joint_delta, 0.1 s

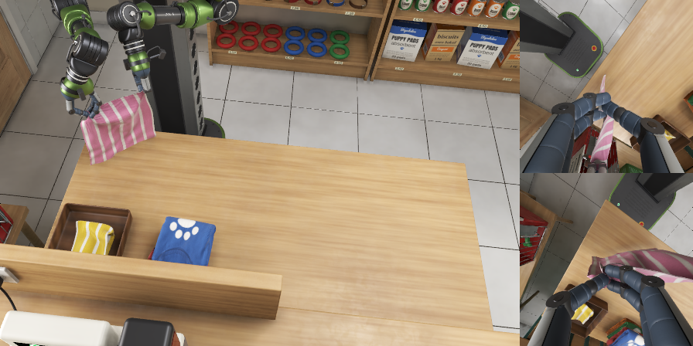R joints -35 1 109 -41 -102 -108, 437 -53 232, 0 0 -100, -67 74 0, 0, tips 0 -5 142, 12 7 144, -12 7 144. L joints -41 -18 132 -40 -100 -116, 329 100 258, 0 0 -100, 81 58 0, 0, tips 0 2 141, 12 -3 144, -12 -5 144. Torso joints 782. Base. Camera 1303 588 1356, -55 -6 -83, -17 99 4

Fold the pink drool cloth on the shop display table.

R499502482502511511500t500512494i500489495m500489495 L508494491504515504500t500490495i500509496m500511495 B500500500
